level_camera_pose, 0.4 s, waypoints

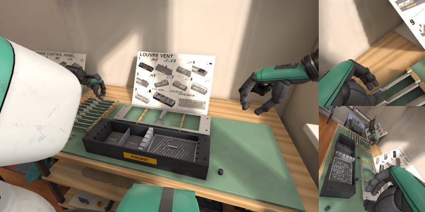R 240 237 372, -13 98 13, -74 -19 64, 15, tips 15 32 124, 23 61 125, 6 62 125, -10 41 66, -21 39 60. L -332 439 829, 3 99 10, -28 11 -95, 11, tips 15 -33 124, 24 -60 126, 7 -60 125, -10 -40 66, -21 -39 59. Base. Camera 499, -1 52 85, 100 1 0
R560559343487598513426481564015t500500500i500500500m500500500r500500500l500500500 L417610457503599510472511405011t500500500i500500500m500500500r500500500l500500500 B500500500

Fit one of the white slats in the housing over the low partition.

Rl499500499 L417612457i500501500m500501500
